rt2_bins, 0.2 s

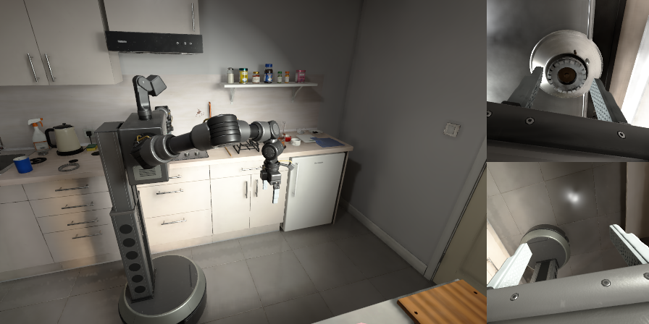R 564 -386 1078, 0 0 -100, 0 -100 0, 110. L 105 938 953, 0 1 -100, 25 97 1, 66. Base. Camera 205 -1216 1618, 25 88 -40, 96 -27 1

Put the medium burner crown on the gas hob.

0 128 128 128 128 128 128 0 128 128 137 128 128 128 101 128 128 128
